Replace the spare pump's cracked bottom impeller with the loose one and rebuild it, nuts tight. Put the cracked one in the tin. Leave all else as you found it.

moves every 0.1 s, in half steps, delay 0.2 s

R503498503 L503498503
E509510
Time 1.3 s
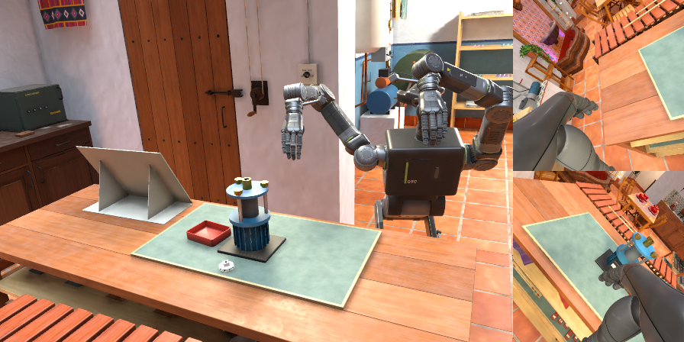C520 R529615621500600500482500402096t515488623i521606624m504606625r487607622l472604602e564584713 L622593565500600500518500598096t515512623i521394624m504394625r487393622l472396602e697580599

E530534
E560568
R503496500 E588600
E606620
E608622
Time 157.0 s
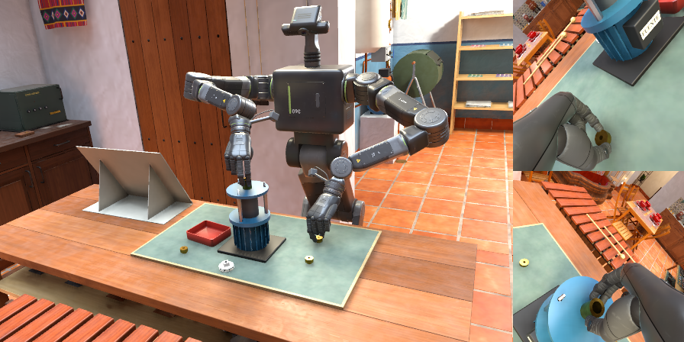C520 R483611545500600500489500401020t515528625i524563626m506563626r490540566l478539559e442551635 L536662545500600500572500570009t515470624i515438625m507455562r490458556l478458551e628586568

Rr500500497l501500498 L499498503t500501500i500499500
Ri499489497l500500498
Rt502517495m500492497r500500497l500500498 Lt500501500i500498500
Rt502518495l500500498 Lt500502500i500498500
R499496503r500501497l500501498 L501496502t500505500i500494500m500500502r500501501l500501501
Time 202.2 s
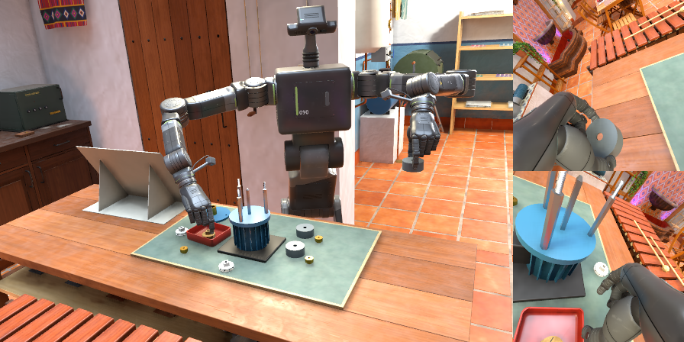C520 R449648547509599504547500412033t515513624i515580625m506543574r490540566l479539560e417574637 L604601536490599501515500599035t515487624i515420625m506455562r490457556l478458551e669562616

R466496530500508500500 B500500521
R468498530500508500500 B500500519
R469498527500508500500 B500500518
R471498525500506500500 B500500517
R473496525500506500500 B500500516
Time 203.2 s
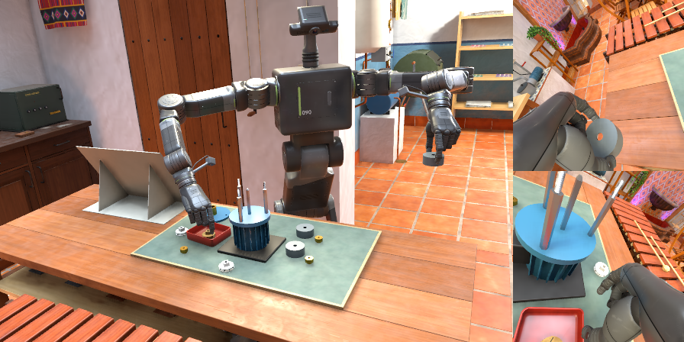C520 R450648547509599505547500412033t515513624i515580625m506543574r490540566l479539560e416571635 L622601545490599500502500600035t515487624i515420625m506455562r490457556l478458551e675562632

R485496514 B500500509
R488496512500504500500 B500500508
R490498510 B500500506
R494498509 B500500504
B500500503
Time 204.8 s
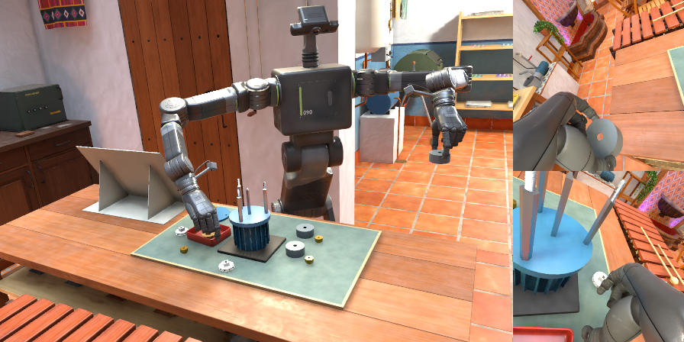C520 R455650536510599506555500417033t515513624i515580625m506543574r490540566l479539560e419573625 L627601548490599500497500600035t515488624i515420625m506455562r490457556l478458551e676562638

R540510429498482502500
R529506449498488502500
R519502467498492500500
R510498484
Re508496490
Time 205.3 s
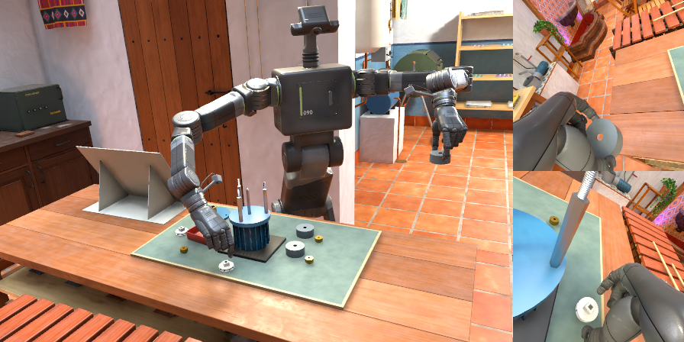C520 R464653517508599507567500426033t515513624i515580625m506543574r490540566l479539560e434581604 L627601548490599500497500600035t515488624i515420625m506455562r490457556l478458551e676562638

R500498502500500502500
hold
hold
R502508502
R500522502
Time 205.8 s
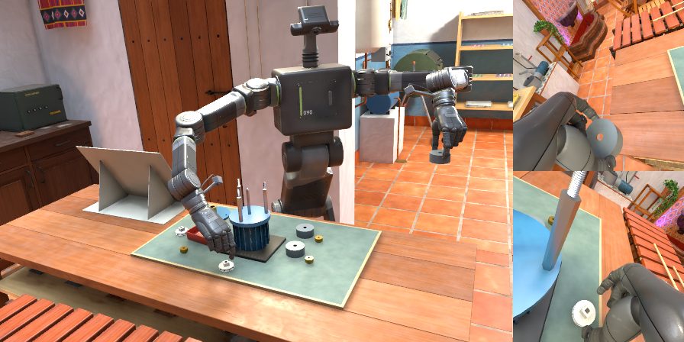C520 R464653516507599507568500427033t515513624i515580625m506543574r490540566l479539560e436581601 L627601548490599500497500600035t515488624i515420625m506455562r490457556l478458551e676562638

R500534502
R502540502
R502534502
R502524502t500503500i500497500
R502510502t500508500i500491500
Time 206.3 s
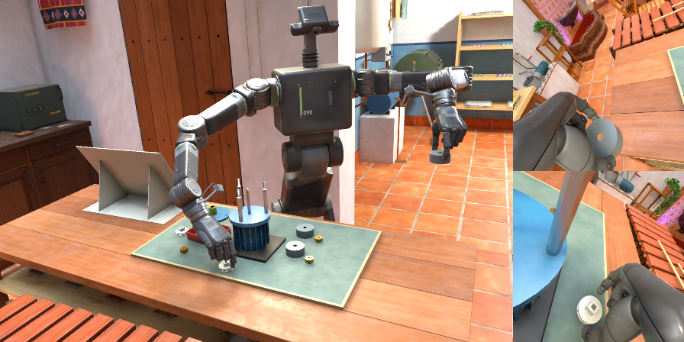C520 R464661516508599507568500427033t515513624i515580625m506543574r490540566l479539560e438585600 L627601548490599500497500600035t515488624i515420625m506455562r490457556l478458551e676562638

Rt500512500i500488500
Rt500503500i500497500l500500499
Rt501506499i501494499m500500498r500500498l500501498
Rt501510498i502490497m500500497r500500497l501500497
R500494500i501489498m500500497l501500497
R500482500t501511498i501489498m500500497r500500497l501500497
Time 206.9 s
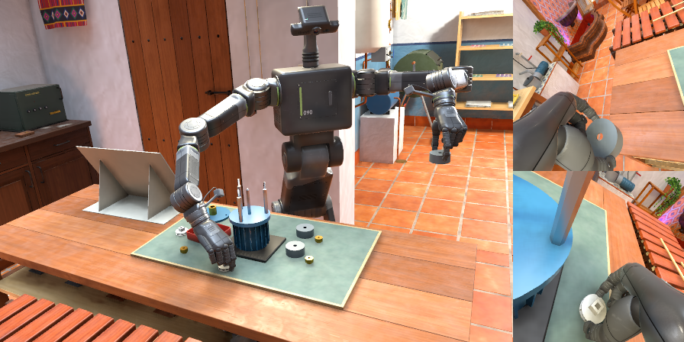C520 R464663516507599507568500427023t515520624i515574626m506543574r490540566l479539559e440587600 L627601548490599500497500600035t515488624i515420625m506455562r490457556l478458551e676562638

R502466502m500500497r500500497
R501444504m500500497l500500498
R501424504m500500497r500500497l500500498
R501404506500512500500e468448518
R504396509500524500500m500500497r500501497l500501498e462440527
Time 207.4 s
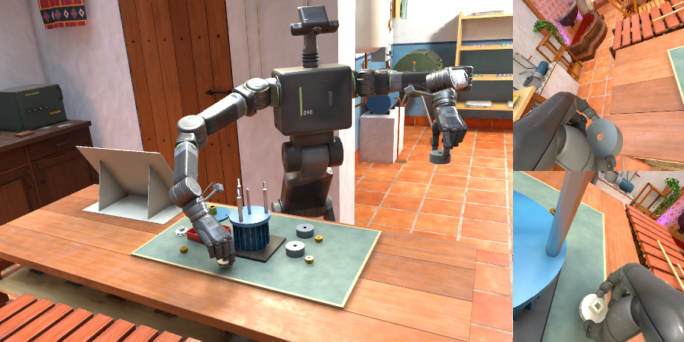C520 R464659516507599507568500427021t515521624i515572625m506543569r490540561l479539555e437584601 L627601548490599500497500600035t515488624i515420625m506455562r490457556l478458551e676562638

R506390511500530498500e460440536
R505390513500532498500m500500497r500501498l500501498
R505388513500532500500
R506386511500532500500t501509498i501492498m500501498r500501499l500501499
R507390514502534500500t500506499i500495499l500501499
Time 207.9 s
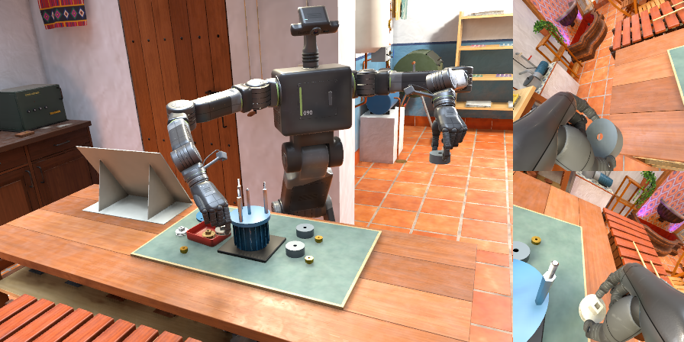C520 R465632518509599505553500415016t515525623i516568625m507544565r490541558l479540552e428571609 L627602548490599500497500600035t515488624i515420625m506455562r490457556l478458551e677563638

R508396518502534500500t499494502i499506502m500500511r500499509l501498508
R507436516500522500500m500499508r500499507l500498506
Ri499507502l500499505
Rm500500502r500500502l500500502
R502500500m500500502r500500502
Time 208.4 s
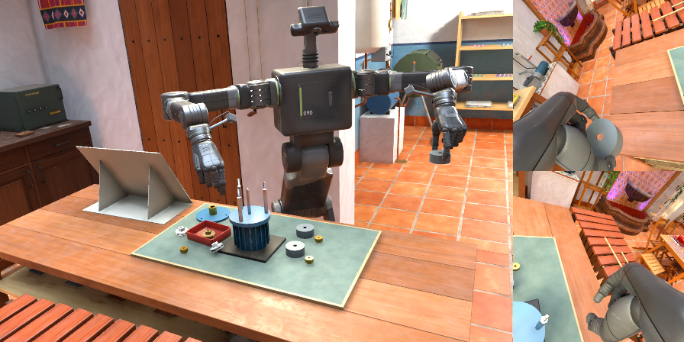C520 R466607521510599502528500404010t515528623i516565625m507543571r490540563l479539557e424563615 L627601548490599500497500600035t515488624i515420625m506455562r490457556l478458551e676563638

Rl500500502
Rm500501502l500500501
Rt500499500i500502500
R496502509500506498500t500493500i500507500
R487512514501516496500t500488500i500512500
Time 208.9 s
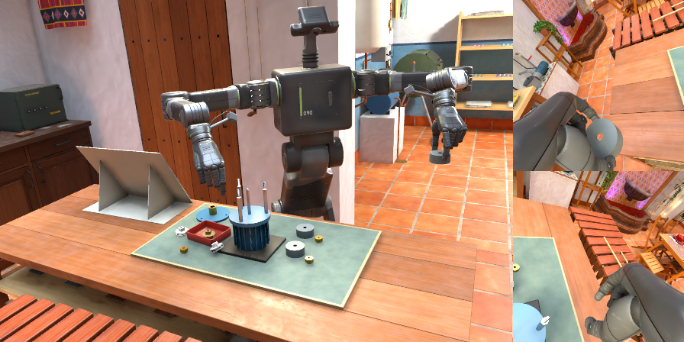C520 R467607521510599503528500404015t515525624i515568625m507543573r490540566l478539559e424563615 L627601548490599500497500600035t515488624i515420625m506455562r490457556l478458551e676563638

R479522522502524492500t500489500i500511500
R474528527502530490500
R471530529500534490500
R471532529502534490500
R474532527502534490500
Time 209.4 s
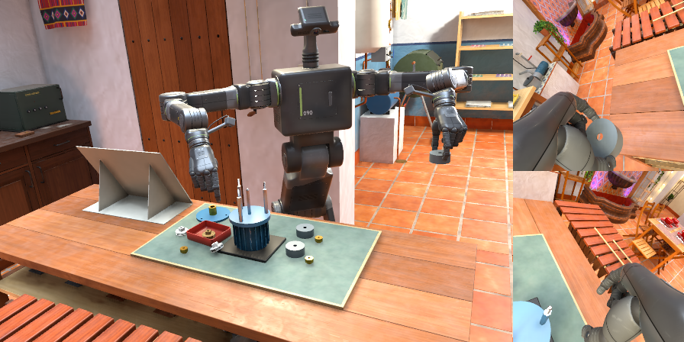C520 R462612525516599502510500401033t515514624i515581625m507544574r490540566l478539559e421565620 L627601548490599500497500600035t515488624i515420625m506455562r490457556l478458551e676563638

R474532527502534488500
R473532529502534488500
R471532531502534490500
R471530529502534490500
R473530529502532490500
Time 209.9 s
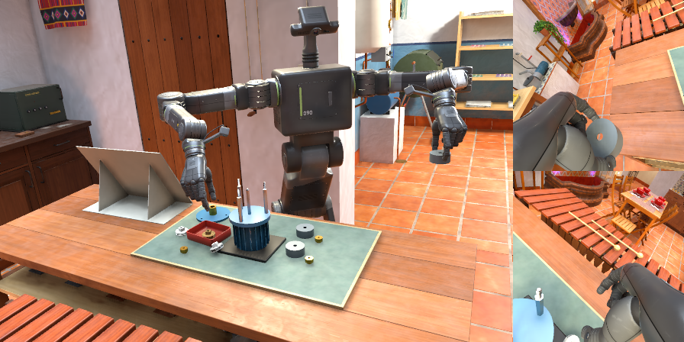C520 R456621532525597497480502402034t515513624i515581625m507544574r490540566l478539559e417566629 L627601548490599500497500600035t515488624i515420625m506455562r490457556l478458551e676563638

R476532528502532490500
R478534526502534490500
R483536523502532490500
R488540520502530490500
R496550518502526492500
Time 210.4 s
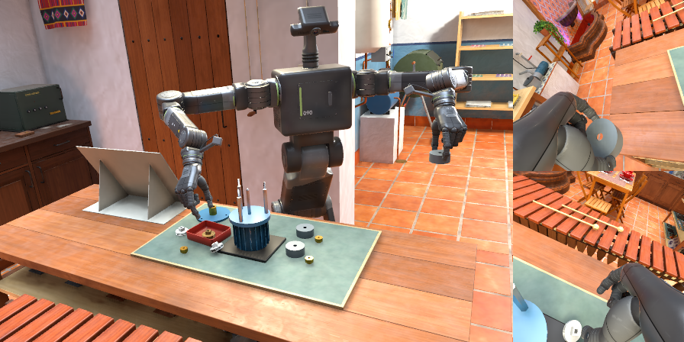C520 R450629538531594490455506411034t515513624i515581625m507544574r490540566l478539559e415567636 L627601548490599500497500600035t515488624i515420625m506455562r490457556l478458551e676563638

R503562515501520494500
R510568510501516496500
R514570509501516496500
R515560505501514496500
R511544504501510496500
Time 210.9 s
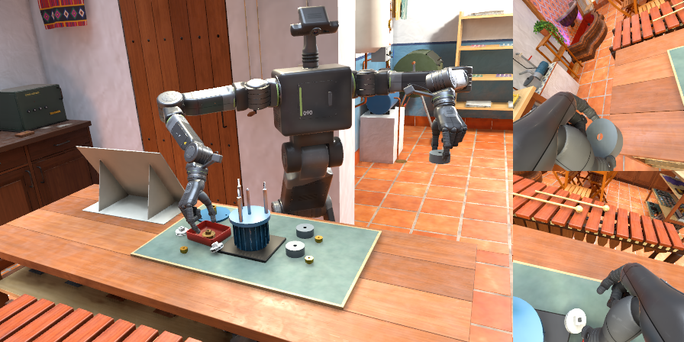C520 R449645542535592484437511423034t515513624i515581625m507544574r490540566l478539559e415568635 L627601548490599500497500600035t515488624i515420625m506455562r490457556l478458551e676563638

R507522504500506498500
R503508503
hold
hold
R502496502
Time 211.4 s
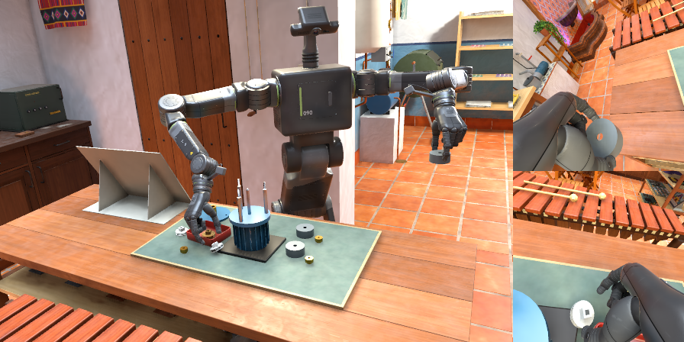C520 R451654542536592482432513428034t515513624i515581625m507544574r490540566l478539559e417571631 L627601548490599500497500600035t515488624i515420625m506455562r490457556l478458551e676563638

hold
R502500500
R506508499
R511520498
R513528497
R513530495e512508472
R511526496e511506476
R509516498t500505500i500496500
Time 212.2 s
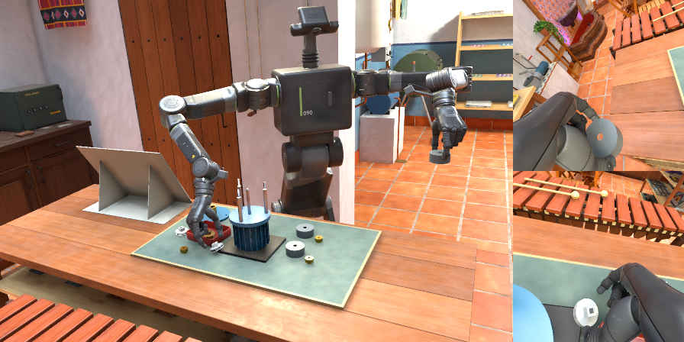C520 R453657541536592482432513428034t515513624i515581625m507544574r490540566l478539559e418572628 L627601548490599500497500600035t515488624i515420625m506455562r490457556l478458551e676563638

R504508501t500510500i500491500
Rt500512500i500488500
Rt500503500i500498500
Rt501506499i501494499m500500498r500500499l501500499
Rt501511497i501488497m500500497r500500497l501500497
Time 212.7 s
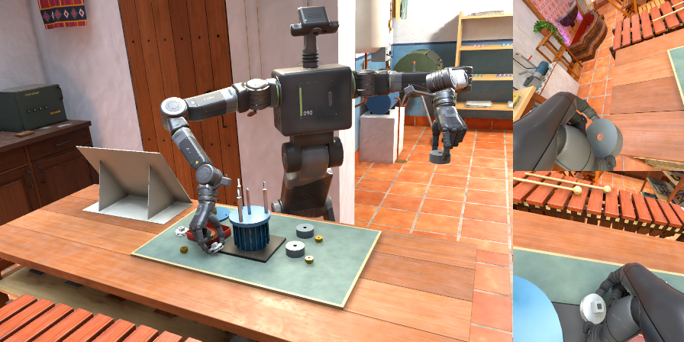C520 R455662540536592482432513428025t515519624i515575625m507544574r490540566l478539559e420573624 L627601548490599500497500600035t515488624i515420625m506455562r490457556l478458551e676563638

Rt501513497i501486497
Rt500514497i501486497m500500497r500500497l501500497
R500492500m500500497r500500497l501500498
R499482496m500500497l500500498
R498472491500498500500t501513498m500500497r500500497l500500498
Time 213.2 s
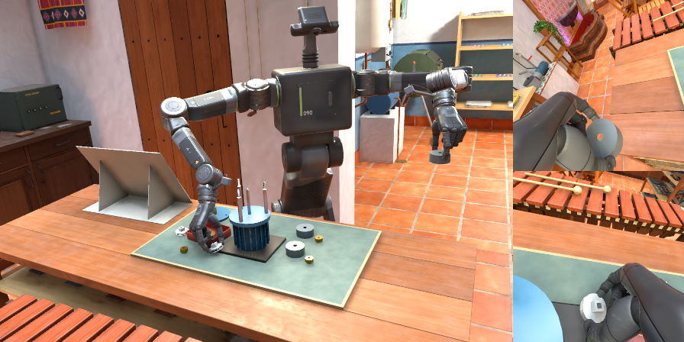C520 R455662540536592482432513428021t515522624i515573625m507544571r491540563l479539556e420573624 L627601548490599500497500600035t515488624i515420625m506455562r490457556l478458551e676563638

R497470487499490504500
R495476485498482508500m500500497r499500497l500501498
R495484487498474512500
R493490486497468514500m500500497r500501498l500501498
R493492486497466514500
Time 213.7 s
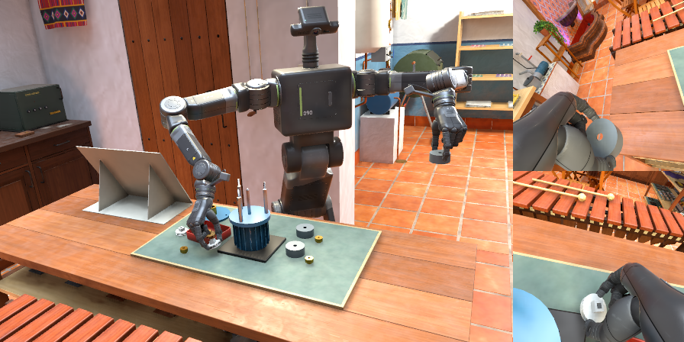C520 R454657538535592484437511423021t515522624i515573625m507544567r491540559l479539553e419572625 L627601548490599500497500600035t515488624i515420625m506455562r490457556l478458551e676563638

R495494487497466514500
R495496487497464516500m500501499r499501499l500501499
R494496489497464516500
R494496489499466514500
R494496489499466514500r500502499l500501500
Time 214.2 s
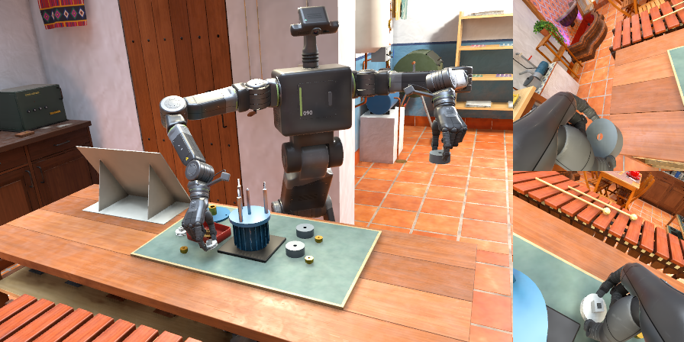C520 R451656534526596492461503408021t515522624i515573625m507544563r490541557l479541551e419571624 L627601548490599500497500600035t515488624i515420625m506455562r490457556l478458551e676563638

R497498487497466514500
R496500489497464516500e508492481
R494502491499464516500
R494502489499464516500
R496506491497466514500
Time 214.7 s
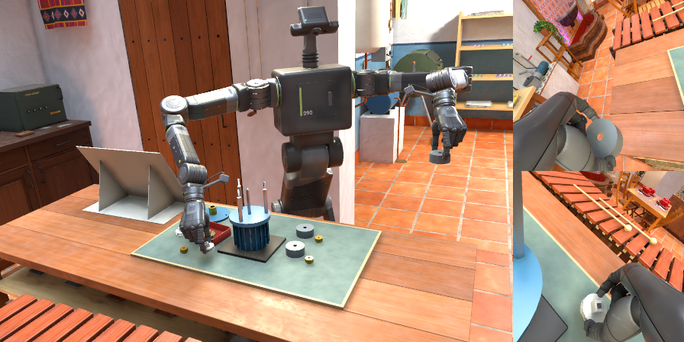C520 R449656531516599497491499400022t515522624i515573625m507545563r490543556l478542551e421571621 L627601548490599500497500600035t515488624i515420625m506455562r490457556l478458551e676563638

R496504491497466514500
R496506491497464516500
R496506491497464516500
R497508493497466514500
R497506495498472512500
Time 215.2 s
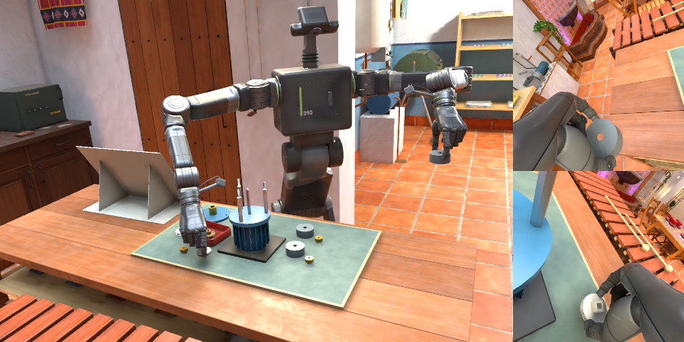C520 R448658528505600499519498402022t515522624i515573625m507545563r490543556l478542551e423570617 L627601548490599500497500600035t515488624i515420625m506455562r490457556l478458551e676563638

R498504500498484508500
hold
hold
R502496502
hold
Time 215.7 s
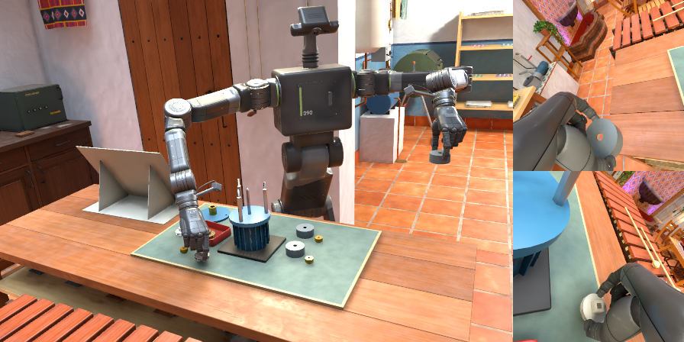C520 R446660526495600498540500408022t515522624i515573625m507545563r490543556l478542551e424573615 L627601548490599500497500600035t515488624i515420625m506455562r490457556l478458551e676563638

hold
hold
R504496501
Rt500513497
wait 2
R498506502503492495500
R498512502504484489500
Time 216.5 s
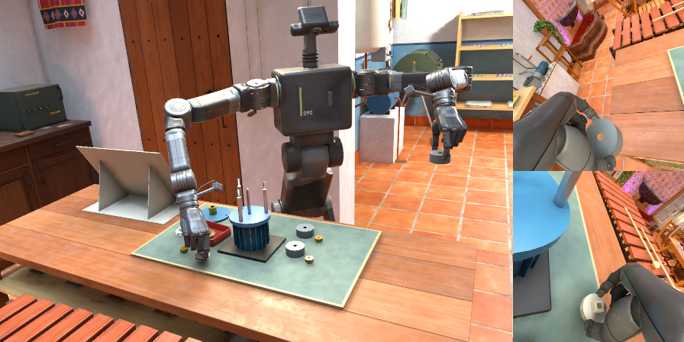C520 R447660526495600498540500408022t515522624i515573625m507545563r490543556l478542551e424572615 L627601548490599500497500600035t515488624i515420625m506455562r490457556l478458551e676563638

R500516502502486488500
R500514502499492494500t500510498i502489498
R500508502t500503500i501496500
Rt500499500i500501500
R502498502500500500500t500499500i499501500
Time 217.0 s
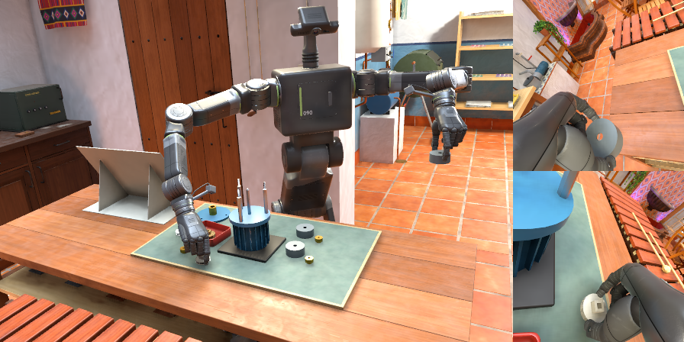C520 R446663526502600499548499412022t514522624i515573625m507545563r490543556l478542551e426577614 L627601548490599500497500600035t515488624i515420625m506455562r490457556l478458551e676563638

Rt500498500i499502500
Rt500497500i500502500
R502498502500502500500t500492500i500505500m500499502r500499501l500499501
R502498502500510498500t501490500i501506500m500499505r500499502l500500503
R500496502500520498500t501490500i500503500m500498507r500498506l500499504
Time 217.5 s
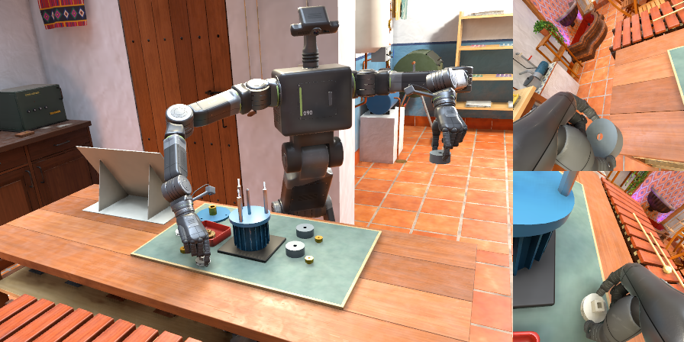C520 R446663526502600499548498412024t514521624i514576625m507545563r490543556l478542551e426577614 L627601548490599500497500600035t515488624i515420625m506455562r490457556l478458551e676563638

R500496502501528496500t501492500m500499507r500499504l501498506
R500494502501532496500m499500506r500499506
R500494502501534496500t500501500r500499505l500499502e502470490
R500494500501534496500t500503500l500500502e501476494
R502496500501532496500t500504500m500500501r500500502
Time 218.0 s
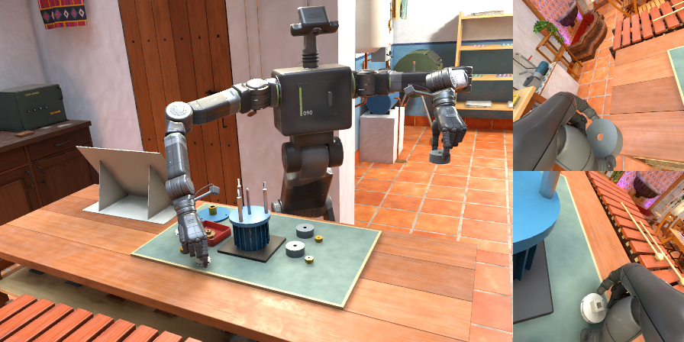C520 R446663526504600500532498405037t515509624i515581625m507543572r490541561l478540557e425575614 L627601548490599500497500600035t515488624i515420625m506455562r490457556l478458551e676563638

R502500502503532495500r500500501e500496500
R502494500501534494500
R500496502501534496500
R500498502501532496500l501499501
R500498502501528496500
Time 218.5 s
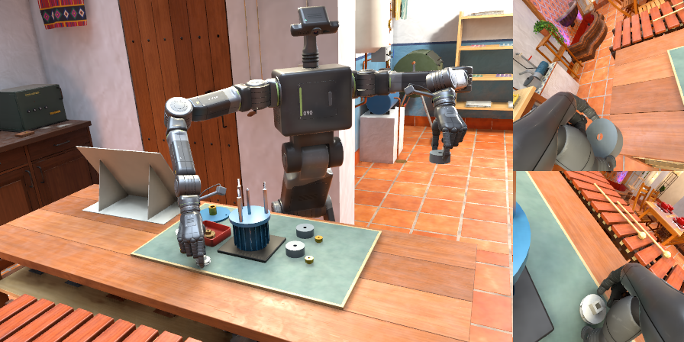C520 R447663526508600499503499400034t515513624i515580625m506543574r490540566l478540559e425571613 L627601548490599500497500600035t515488624i515420625m506455562r490457556l478458551e676563638

R500498502500518498500
hold
hold
hold
R502498500
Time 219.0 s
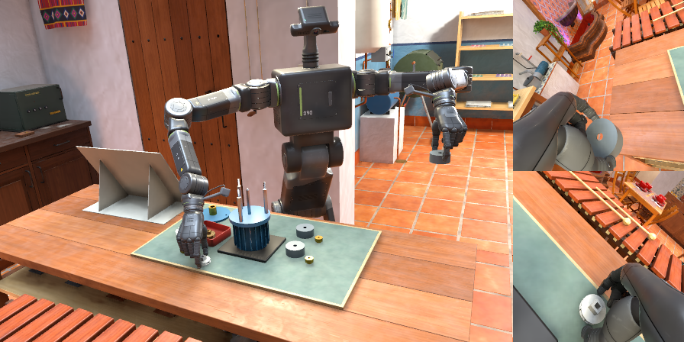C520 R446663526510599498484500401034t515513624i515580625m506543574r490540566l479539560e425572614 L627601548490599500497500600035t515488624i515420625m506455562r490457556l478458551e676563638

R502500500500502500500t500503500i500497500
Rt500509500i500492500
Rt500512500i500488500
Rt500501500i501498500
Rt500505500i501493499m500500499r500500499l500500499
Rt501509498i502488497m500500497r500500497l500500497
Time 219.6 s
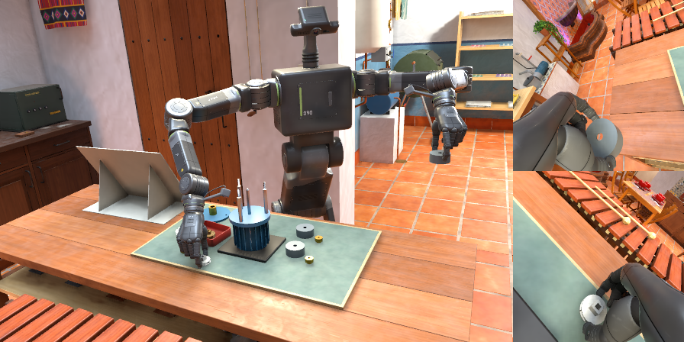C520 R447664526510599498483500401024t515520624i515575626m506543574r490540566l479539560e425572613 L627601548490599500497500600035t515488624i515420625m506455562r490457556l478458551e676563638

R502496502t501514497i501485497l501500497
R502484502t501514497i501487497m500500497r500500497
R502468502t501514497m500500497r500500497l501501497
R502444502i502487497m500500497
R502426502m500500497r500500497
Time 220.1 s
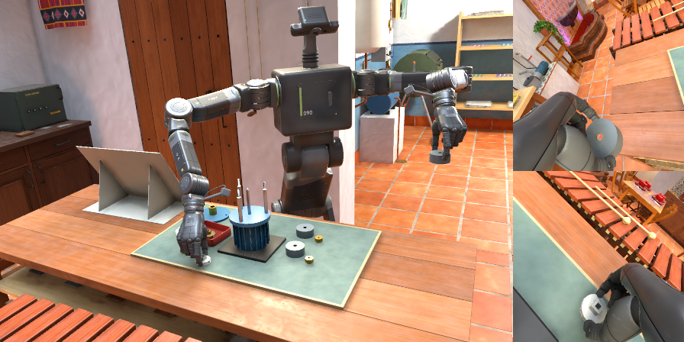C520 R447663526510599498483500401021t515521624i515572625m506543571r490540563l479539557e425572614 L627601548490599500497500600035t515488624i515420625m506455562r490457556l478458551e676563638

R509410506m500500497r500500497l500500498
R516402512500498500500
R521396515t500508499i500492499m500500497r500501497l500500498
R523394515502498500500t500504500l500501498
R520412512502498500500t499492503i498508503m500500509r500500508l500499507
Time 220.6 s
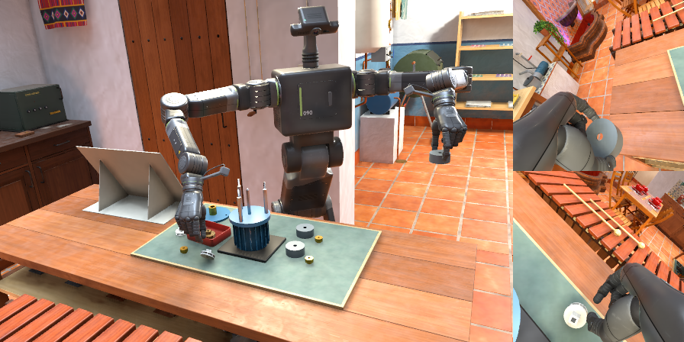C520 R448644526510599498483499401003t516533621i517560622m506543566r490540559l479540553e421567621 L627601548490599500497500600035t515488624i515420625m506455562r490457556l478458551e676563638

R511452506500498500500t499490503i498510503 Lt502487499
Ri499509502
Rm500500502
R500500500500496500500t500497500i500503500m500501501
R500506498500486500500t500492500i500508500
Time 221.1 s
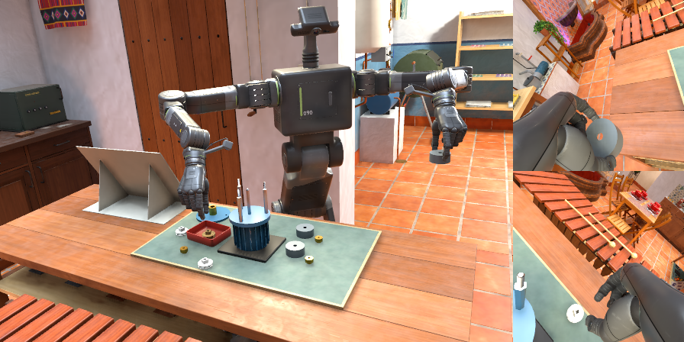C520 R452628528510599498485500401013t515527624i515567625m506543574r491540566l479539559e419565625 L627601548490599500497500600035t516488624i515420625m506455562r490457556l478458551e676563638

R499516496500474500500t500487500i500513500
R497522493500468500500 Lt500488499
R495522493500466500500
R497522493500464500500
R498522491500462500500
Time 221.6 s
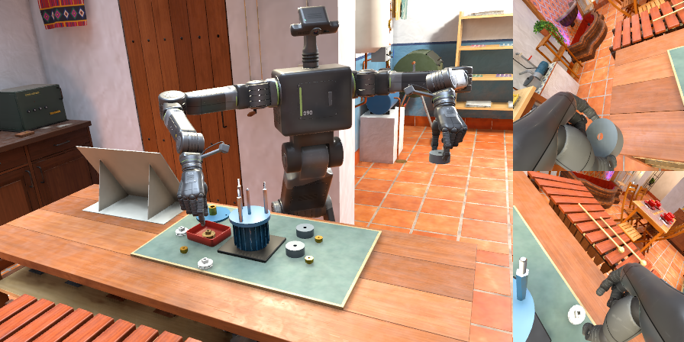C520 R451631527510599500500500400031t515515625i515579625m506544575r490540566l479539560e420566624 L627601548490599500497500600035t516488624i515420625m506455562r490457556l478458551e676563638

R498522491498464500500
R498522491498464500500
R497522493500464502500
R498522491500462502500
R498522491500462500500
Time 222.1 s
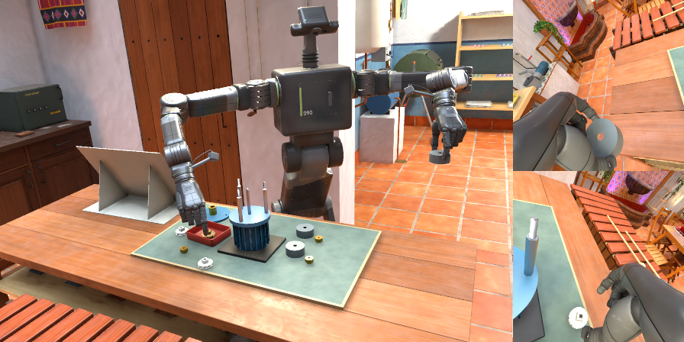C520 R450637525510599503531500405034t515513624i515581625m506544575r490540566l479539560e422568619 L627601548490599500497500600035t516488624i515420625m506455562r490457556l478458551e676563638

R497524493498464500500
R497524493498464500500
R499524496500464500500
R499530496500466500500e535522458 Lt499487499
R500536498500468500500
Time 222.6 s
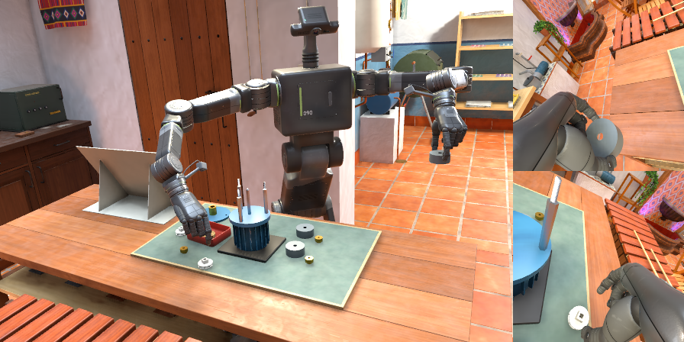C520 R449644523509599506557500418034t515513624i515581625m506544575r490540566l479539560e427573611 L627601548490599500497500600035t516488624i515420625m506455562r490457556l478458551e676563638

R500536498500472500500
R502530502500478500500
R502516502
R501504504500496502500
hold
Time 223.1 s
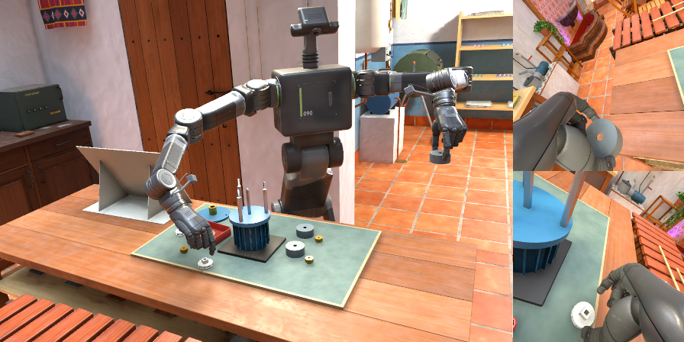C520 R449653521507599509579500438034t515513624i515581625m506544575r490540566l479539560e436580601 L627601548490599500497500600035t514488624i515420625m506455562r490457556l478458551e676563638

hold
R502508500
R502522500
R502536500
R500538502
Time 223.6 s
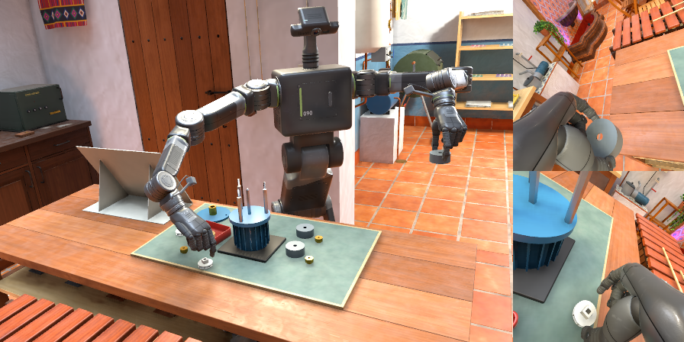C520 R448654521506599509580500440034t515513624i515581625m506544575r490540566l479539560e437581600 L627601548490599500497500600035t514488624i515420625m506455562r490457556l478458551e676563638

R502532502
R502520502t500504500i500497500
R502510502t500509500i500492500
Rt500512500i500488500
Rt500502500i500499500
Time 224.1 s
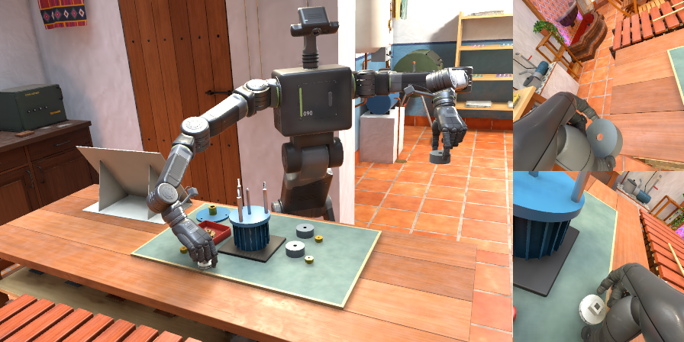C520 R449663521506599509580500440034t515513624i515581625m506544575r490540566l479539560e441586598 L627601548490599500497500600035t514488624i515420625m506455562r490457556l478458551e676563638

Rt501508499i501495499m500500499r500500499l500501499 Lt502487499
Rt501513498i501490498m500500497r500500497l501500497
Rt501517497i501486497l501500497
R502498502t501517497m500500497r500500497l501500497
Rt501518497i501489498m500500497r500500497l501500497
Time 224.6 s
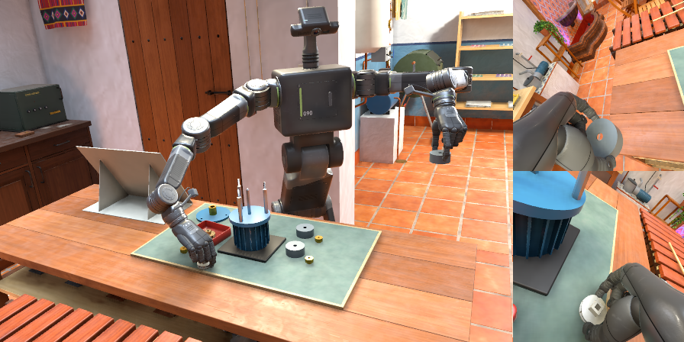C520 R448664521506599509580501440024t515518625i516571625m506544573r490540565l479539559e441587598 L627601548490599500497500600035t515487624i515420625m506455562r490457556l478458551e676563638

Rt501517497m500500497
Rm500500497r500500497l500500498
R502492502i502487497m500500497r499500497l500500498
R502486502
R503478507498506500500t501515497m500500497r500501498l500501498
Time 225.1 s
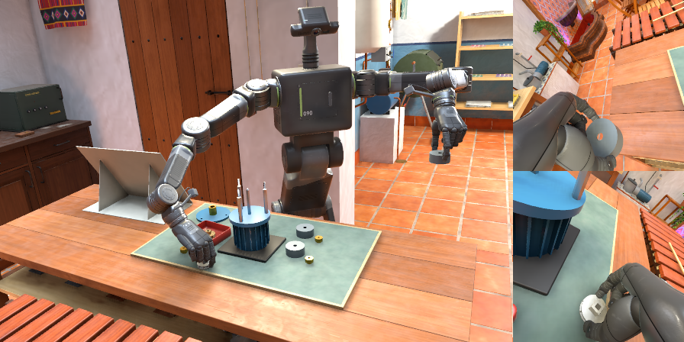C520 R448663521506599509580501440022t515520625i515571625m506544569r491540561l480539555e441587598 L627601548490599500497500600035t515487624i515420625m506455562r490457556l478458551e676563638

R506474511500514500500
R505472517500518500500m500500497r500501498
R507474516500516500500
R506482511498510500500m500501498r499501499l500501499
hold
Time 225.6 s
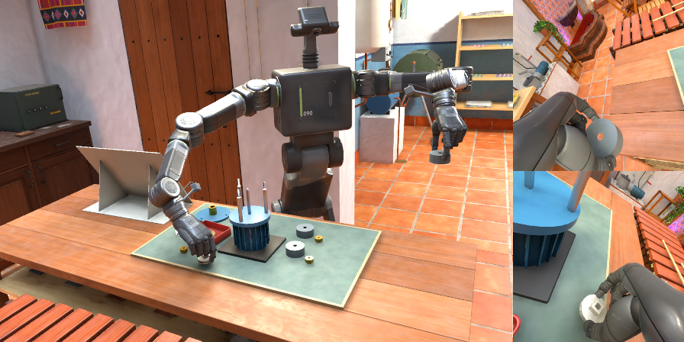C520 R449660522506599508576501435021t515521625i516571625m506544565r491541558l479540552e435582603 L627601548490599500497500600035t515487624i515420625m506455562r490457556l478458551e676563638

hold
Rr500502499l500501500
hold
R501490504500502500500
R503480505500506500500
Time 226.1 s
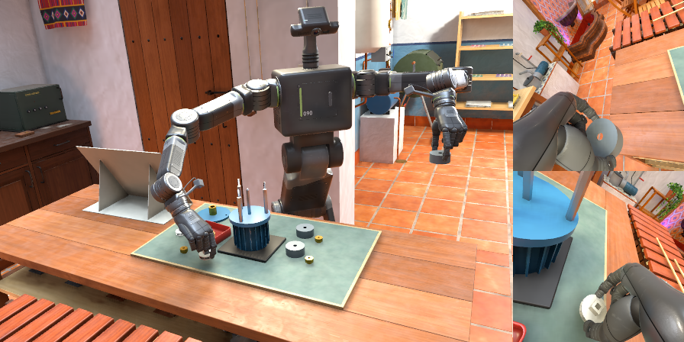C520 R450657524507599507572500430022t515521625i516571625m506545563r490542556l478541551e432580606 L627601548490599500497500600035t515487624i515420625m506455562r490457556l478458551e676563638

R505466507500510500500 Lt500488499
R508452510500514500500
R510438512500520500500
R513424515500526500500
R515414517500530500500
